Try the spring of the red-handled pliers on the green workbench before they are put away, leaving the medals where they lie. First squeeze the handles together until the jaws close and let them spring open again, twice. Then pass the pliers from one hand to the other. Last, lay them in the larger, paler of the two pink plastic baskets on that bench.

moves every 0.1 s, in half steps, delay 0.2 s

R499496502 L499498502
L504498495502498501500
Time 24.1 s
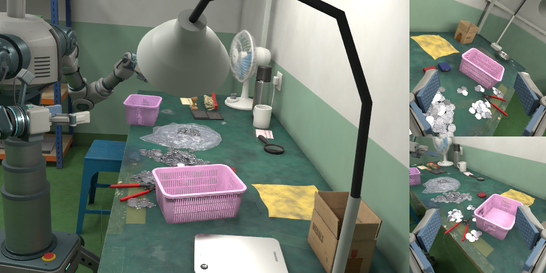C520 R430579492562506578579490439096e343626481 L467588638563507423431459440096e375634706

L512498484503494505500
L523498467506490511500
L532498454508488515500
L540498442510484519500
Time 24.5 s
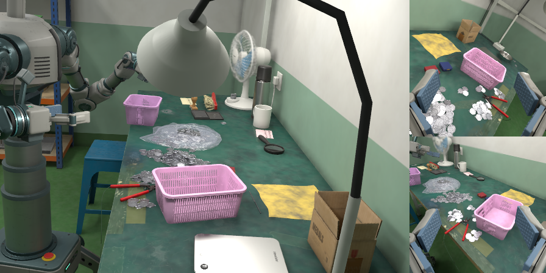C520 R430579492562506578579490439096e343626480 L469588635565510424434458438096e378634706

L549498431513480522500
L554496425513478525500
L553498424515478526500
L541506425515478526500
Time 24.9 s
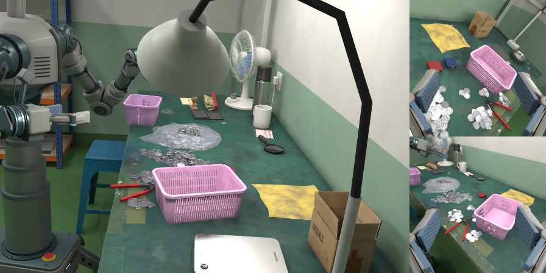C520 R430579492562506578578490439096e343626480 L479588621571526434449455427096e398633697

L526518430515476526500
L510530434515476526500
L494542439515478526500e548480433
L487548441515478526500e544470456
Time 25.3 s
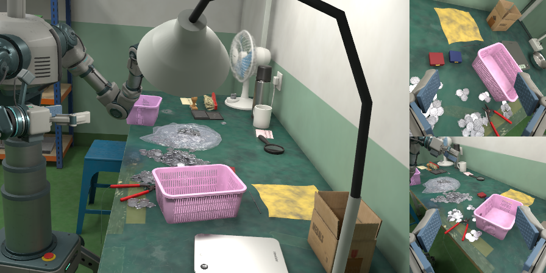C520 R430579492562506578579490439096e343626480 L487591605574546450471455416096e421629678

L485552444515478526500e546462463
L483552443515478526500e545458457
R497498503 L482552445515478526500e542458452
L479550445515480526500e539458446
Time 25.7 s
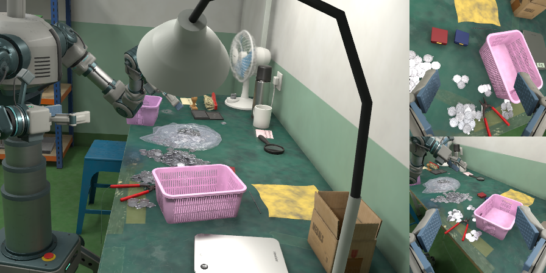C520 R430579492562506578579490439096e343626480 L485602592570564469494461408096e430623667

L472550447515480526500e533462441
L457548446515478526500e528462437
L441546449513478525500e523462437
L430548450512480526500e524452444
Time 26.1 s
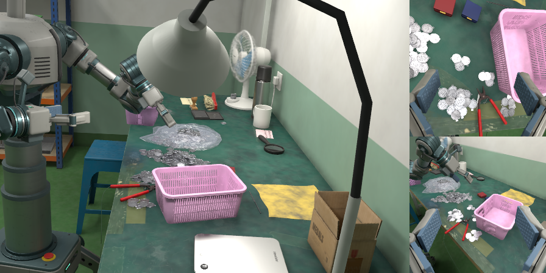C520 R430579492562506578579490439096e343627481 L480614580560579487516472405096e439615656

L426552451513480527488e526442446
L434558454513480525500e519448442
L448566453512480523500e507462437
L466566454509484521500e500468442
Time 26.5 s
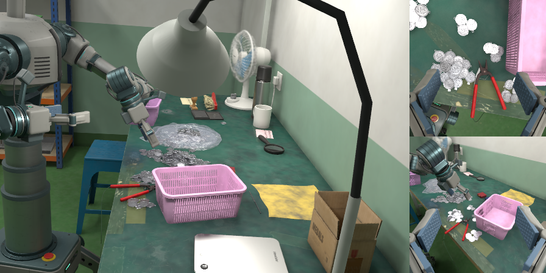C520 R430579492562506578579490439096e343626481 L466626568546589505535487407089e444605643

L483560462507488517500e499470452
L495548472502492513500e500474466
L500536482501496508500e501480474
L501518490499498504500e500486484
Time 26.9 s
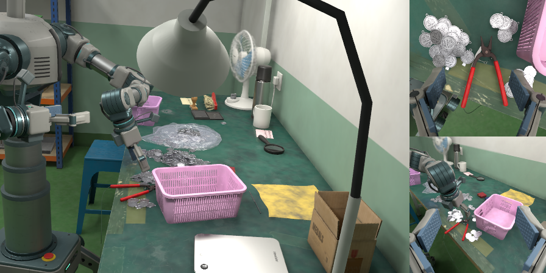C520 R430579492562506578579490439096e343626481 L460640559533593516547499412084e445597631

hold
hold
hold
L499498502
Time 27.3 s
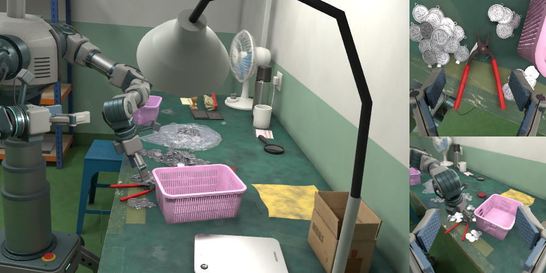C520 R430579492562506578579490439096e343627480 L461644557530594517548500412084e445594628

hold
L497500500500500500494
L497512497e499492489
L498526493e499488486
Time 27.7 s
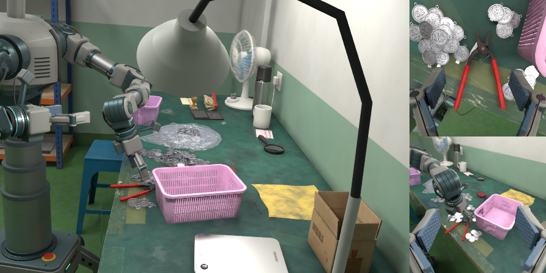C520 R430579492562506578579490439096e343627481 L461644557530594517548500412084e445594628

L499538492e493500483
L498544493
L497536497
L497524500
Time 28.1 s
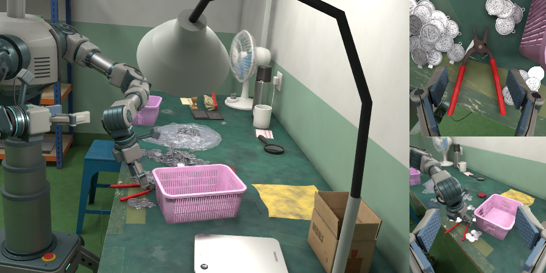C520 R430579492562506578579490439096e343626481 L461651555530594517548500412078e445593626

L499510502
hold
hold
L497496503500500500480
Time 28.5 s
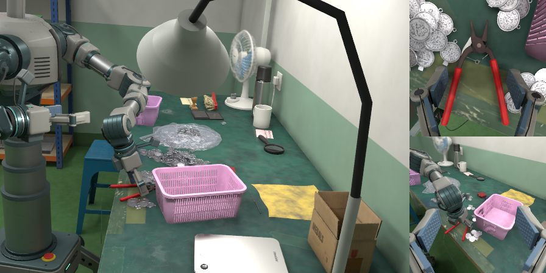C520 R430579492562506578579490439096e343626481 L461656554530594517548500412078e443596625

hold
hold
L499498502
L499498502
hold
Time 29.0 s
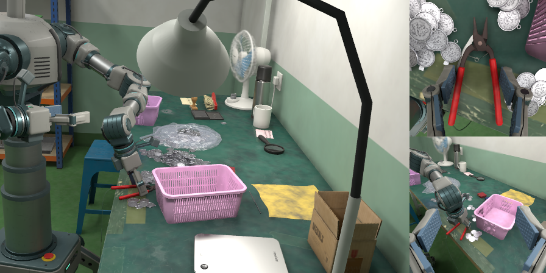C520 R430579492562506578579490439096e343626481 L461656554530594517548500412058e443596625

L499498502498500499490
L499496502498500499490
L496494502500500500490
L497496503500500500493
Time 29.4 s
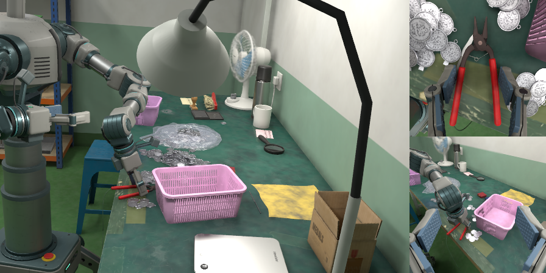C520 R430579492562506578579490439096e343626481 L461656554530594517548500412058e443596625

hold
hold
L499496502502500501490
L499496502502500501490
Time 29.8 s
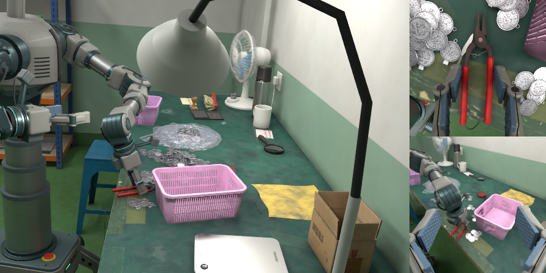C520 R430579492562506578579490439096e343626481 L461656554531594516548499412044e443596626

L497496503500500500492
hold
hold
L499496502500500500504
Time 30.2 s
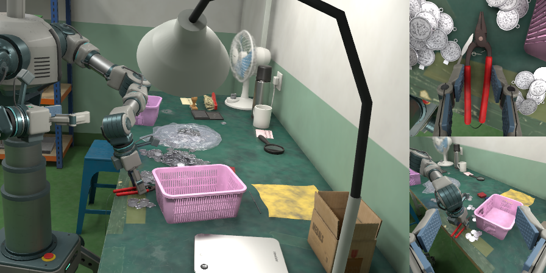C520 R430579492562506578579490439096e343626481 L461655554530594517548500412036e443596625

hold
hold
hold
hold
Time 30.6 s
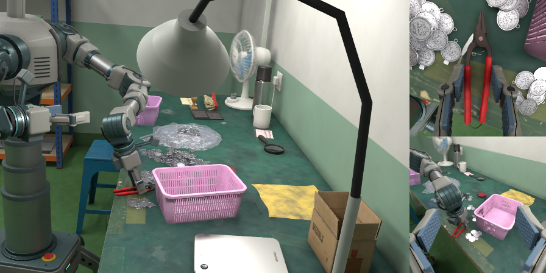C520 R430579492562506578579490439096e343626481 L461655554530594517548500412036e443596625

hold
hold
L497494503
L496494505
hold
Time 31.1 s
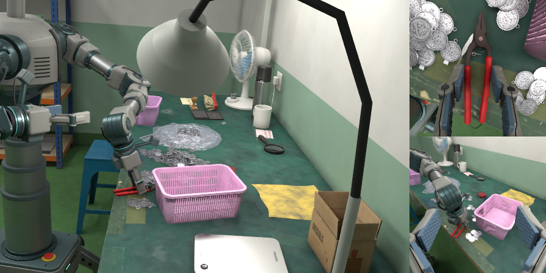C520 R430579492562506578579490439096e343626481 L461655554530594517548500412036e443596625

hold
hold
L499496502500500500520
hold
hold
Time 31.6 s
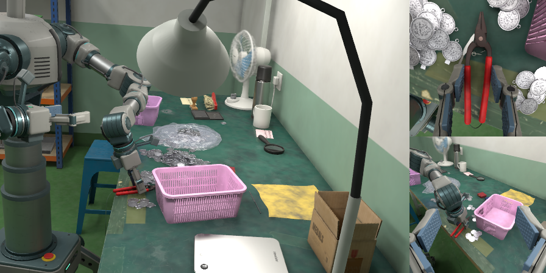C520 R430579492562506578579490439096e343626481 L460655554530594517548500412036e443596626

hold
hold
hold
L497498503500500500513
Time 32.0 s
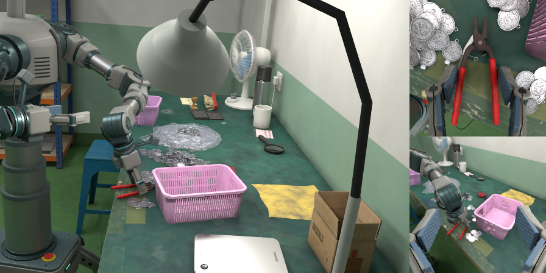C520 R430579492562506578579490439096e343626481 L460655554530594517548500412056e443596626

L499500504
L500500503500500500519
hold
hold
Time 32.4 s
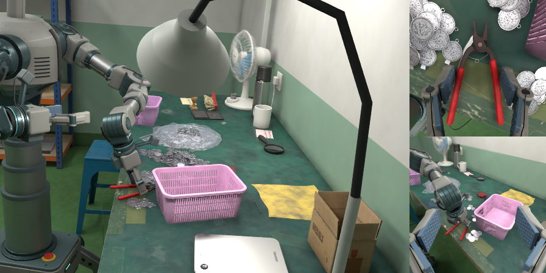C520 R430579492562506578579490439096e343626481 L460655555530594517548500412068e443596626

L497498503
L497498503498500499481
hold
hold
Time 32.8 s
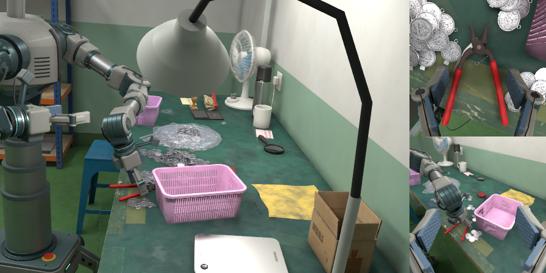C520 R430579492562506578579490439096e343626481 L461656555530594517548500412076e443596626

hold
hold
hold
L499496502500500500490
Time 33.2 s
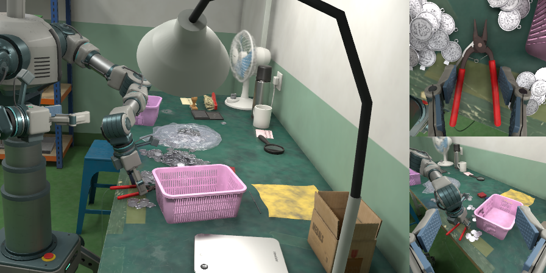C520 R430579492562506578579490439096e343626481 L460656555530594516548500412058e443596626

L499494502500500500490
L497492500500500500490
L496494502500500500490
L499494502500500500490
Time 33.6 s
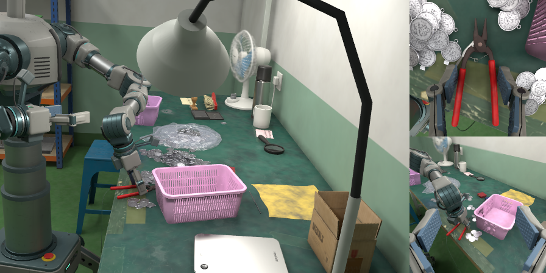C520 R430579492562506578579490439096e343626481 L461655555530594516548500412049e443596626

L499496502500500500490
hold
hold
L497496503
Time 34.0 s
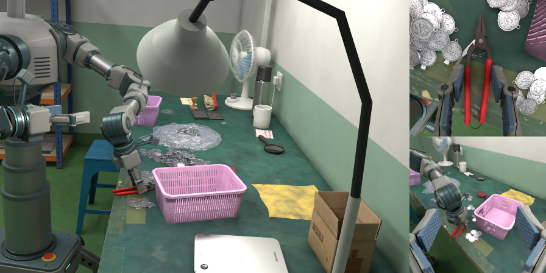C520 R430579492562506578579490439096e343626481 L460655554530594517548500412037e443596626

L497496503500500500494
hold
L499496502
hold
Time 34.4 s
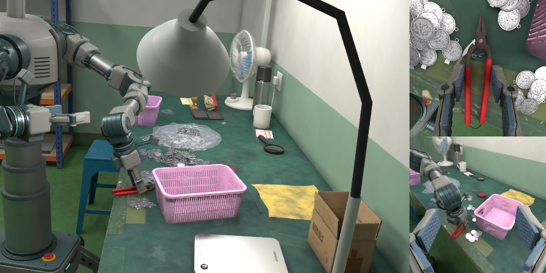C520 R430579492562506578579490439096e343626481 L460655555530594517548500412036e443596626

hold
L499496502498500499520
hold
hold
hold
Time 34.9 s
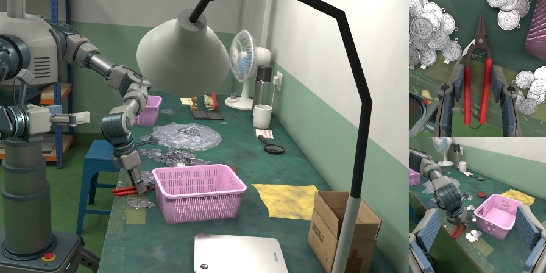C520 R430579492562506578579490439096e343626481 L460655554530594516548500412040e443596626

L497498503500500500513
L499500504
L500502503500500500511
hold
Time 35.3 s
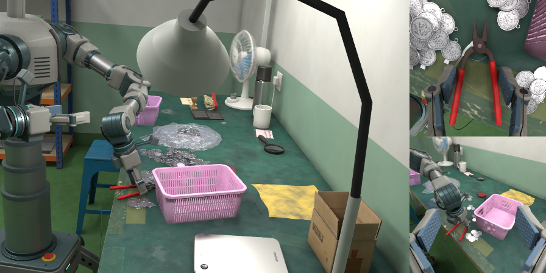C520 R430579492562506578579490439096e343626481 L460655554530594516548500412064e443596626

hold
hold
L497492503
L497482503
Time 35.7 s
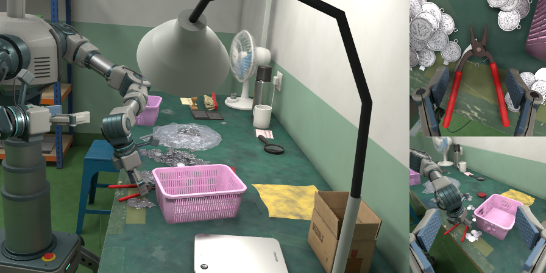C520 R430579492562506578579490439096e343626481 L461656555530594516548500412075e443596626

L500474497500496500460
L503474484500482500460
L505480473500470500460
L506488468500466500460
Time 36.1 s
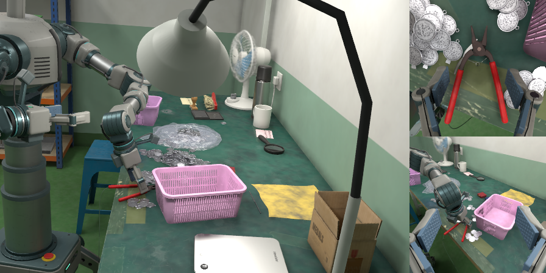C520 R430579492562506578579490439096e343626481 L461653554530594517549500413074e444595626

L504494471500470500477
L499498486500484500500
L498498499498496499500
L499498504
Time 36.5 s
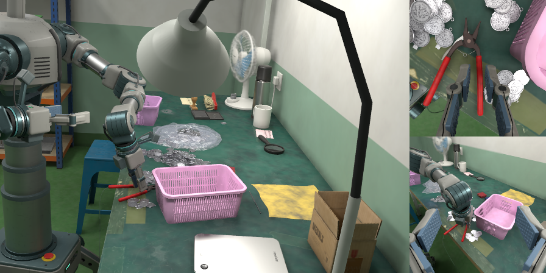C520 R430579492562506578579490439096e343626481 L462651548525594523568501426020e439593615

hold
hold
L499510502500498500500
L499520502500496500500
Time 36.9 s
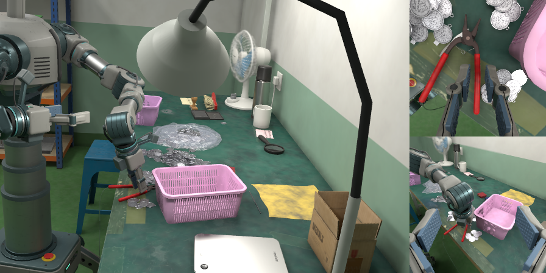C520 R430579492562506578579490439096e343626481 L462651547525594523569500427020e439594615

L497520503
L497512503
hold
L499498502
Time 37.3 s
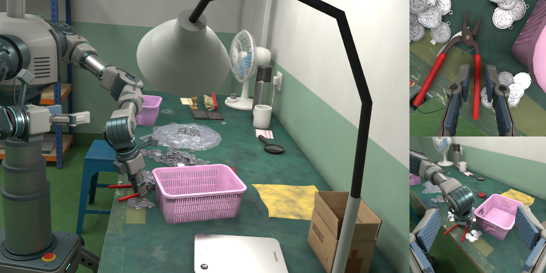C520 R430579492562506578579490439096e343626481 L462655547524594524570500429020e438595614

L499498502500500500480
hold
hold
hold
